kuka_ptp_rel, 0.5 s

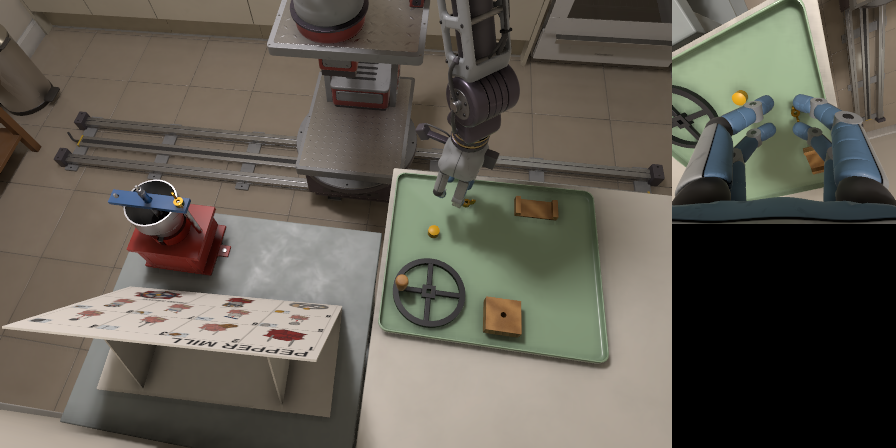R joints -38 36 116 1 28 -122, 628 308 75, 0 1 -100, -94 34 0, 20, tips 18 -18 147, 18 18 147, -18 18 146, -18 -18 146. Torso joints 492. Base. Camera 1119 217 832, -45 -14 -88, -17 98 -7

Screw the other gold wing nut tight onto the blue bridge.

PTP_REL {A1 -2.95, A2 1.74, A3 -1.57, A4 0.13, A5 -0.34, A6 -15.33}
GRIP(20.5)
